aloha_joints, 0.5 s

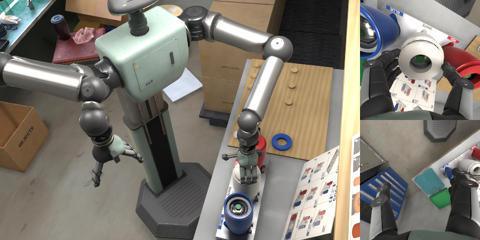R joints -2 135 22 124 -74 46 51, 383 -351 1367, -1 0 -100, 0 100 0, 126, tips 0 -75 145, 23 74 147, 0 74 147, -23 74 147. L joints 91 22 -111 96 -69 -1 126, 508 90 1017, 0 0 -100, -79 61 0, 91, tips 0 56 145, 23 -48 147, 0 -53 146, -23 -48 147. Torso joints 920. Base. Camera 1053 -482 2300, -56 32 -76, 62 78 -12
[1.590, 0.377, -1.940, 1.673, -1.204, -0.019, 2.203, 0.72, 0.000, 0.056, 0.145, 0.023, -0.048, 0.147, 0.000, -0.053, 0.146, -0.023, -0.048, 0.147, -0.029, 2.361, 0.386, 2.163, -1.290, 0.810, 0.884, 1.00, 0.000, -0.075, 0.145, 0.023, 0.074, 0.147, 0.000, 0.074, 0.147, -0.023, 0.074, 0.147, 0.920, 0.000, 0.000, 0.000]

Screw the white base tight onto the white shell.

[1.591, 0.377, -1.940, 1.673, -1.204, -0.019, 2.203, 0.78, 0.000, 0.061, 0.145, 0.023, -0.052, 0.147, 0.000, -0.057, 0.147, -0.023, -0.053, 0.147, -0.029, 2.361, 0.386, 2.163, -1.290, 0.810, 0.884, 1.00, 0.000, -0.075, 0.145, 0.023, 0.074, 0.147, 0.000, 0.074, 0.147, -0.023, 0.074, 0.147, 0.920, 0.000, 0.000, 0.000]
